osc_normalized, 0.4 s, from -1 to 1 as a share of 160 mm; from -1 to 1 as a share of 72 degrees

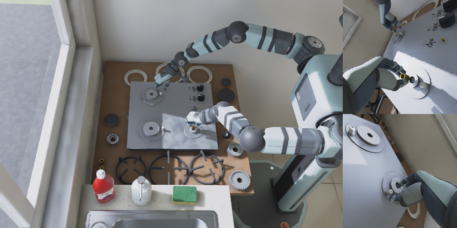R 659 -297 99, -2 -2 -100, 96 26 -3, 13, tips 13 21 105, 13 58 105, 5 36 62, -8 34 55. L 513 -88 96, 0 1 -100, -86 51 1, 10, tips 13 -29 104, 20 -51 105, 6 -52 104, -8 -36 47. Base. Camera 730 793 1429, -7 -58 -81, -100 3 6

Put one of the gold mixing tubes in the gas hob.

[0.000, 0.000, 0.000, 0.000, 0.000, 0.000, 0.67, 0.000, 0.000, 0.000, 0.000, 0.000, 0.000, 0.000, 0.000, 0.000, 0.000, 0.000, 0.000, -0.024, 0.009, -0.018, -0.028, 0.093, 0.007, 1.00, 0.000, 0.000, 0.000, 0.000, 0.000, 0.000, 0.000, 0.000, 0.000, 0.000, 0.000, 0.000, 0.000, 0.000, 0.000]
